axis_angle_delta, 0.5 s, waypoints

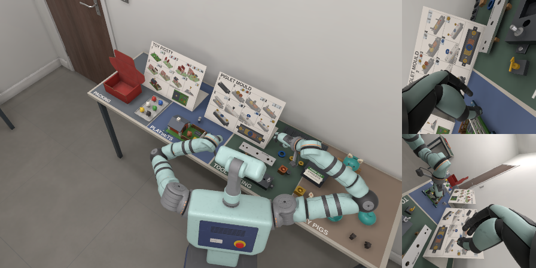R 400 -195 332, 42 4 -91, 58 76 30, 14, tips 13 26 104, 18 52 105, 3 53 105. L 509 97 102, 24 28 -93, -79 61 -2, 15, tips 12 -20 105, 13 -58 105, 5 -37 63. Base. Camera -425 75 1420, 60 6 -80, 13 -99 2

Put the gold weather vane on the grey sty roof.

right position: 0.0 0.0 0.0; gripper: 1.3; thumb: 0.0 0.0 0.0; middle: 0.0 0.0 0.0
left position: -3.3 -6.8 -1.8; rotation: 0.16 0.33 -0.93 3.6; gripper: 1.5; thumb: 0.0 0.1 0.0; index: 0.0 0.0 0.0; middle: 0.0 0.0 0.0
base: 0.0 0.0 0.0
